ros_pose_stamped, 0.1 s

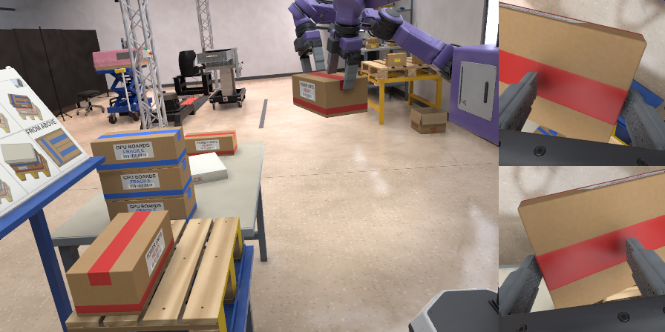R 573 -152 429, -11 33 -94, -27 90 35, 94. L 520 20 427, 10 -33 -94, -28 90 -35, 94. Base. Camera 713 1157 565, 7 -94 -32, -99 -5 -9
right_pose: {position: {x: 0.5728, y: -0.1519, z: 0.4287}, orientation: {x: 0.147, y: -0.973, z: -0.176, w: 0.032}}
right_gripper: {position: 0.0940}
left_pose: {position: {x: 0.5198, y: 0.0199, z: 0.4270}, orientation: {x: -0.148, y: 0.973, z: -0.173, w: 0.026}}
left_gripper: {position: 0.0940}
base: {forward: 0.0000, left: 0.0000, turn_left: 0.000}

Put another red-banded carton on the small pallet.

right_pose: {position: {x: 0.5664, y: -0.1399, z: 0.4348}, orientation: {x: 0.151, y: -0.968, z: -0.197, w: 0.031}}
left_pose: {position: {x: 0.5191, y: 0.0099, z: 0.4340}, orientation: {x: -0.149, y: 0.969, z: -0.196, w: 0.030}}
base: {forward: 0.0076, left: 0.0000, turn_left: -0.002}
